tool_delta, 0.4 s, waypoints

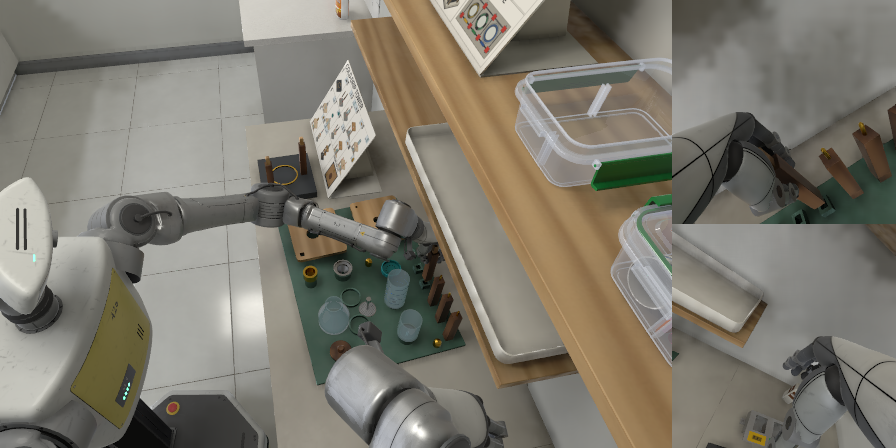R 146 671 172, 0 100 0, 100 0 1, 104, tips 9 -10 133, 25 112 135, 7 113 135, -11 113 131. L 269 1047 714, 7 100 2, -96 8 -27, 17, tips 16 -33 134, 26 -66 135, 7 -66 135, -11 -45 61. Base. Camera 1200, 0 78 62, 100 0 0

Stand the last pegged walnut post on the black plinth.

R500500500 L479512495500500500485t502481493i499510497m499509497r500499499 B500500500
